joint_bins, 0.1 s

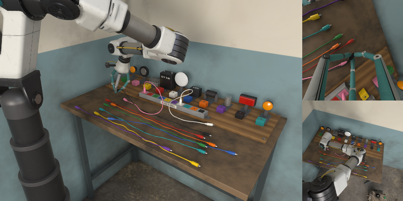R joints 46 48 -71 106 60 -62 54, 562 -150 63, 18 32 -93, 98 -3 18, 9, tips 0 -11 198, 10 6 199, -8 5 198. Torso joints 496. Base. Camera -589 -516 608, 88 13 -46, 14 -99 -1

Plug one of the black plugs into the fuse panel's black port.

128 128 128 128 128 128 128 11 128 128 128 128 128 128 128 128 128 128 128 128 128
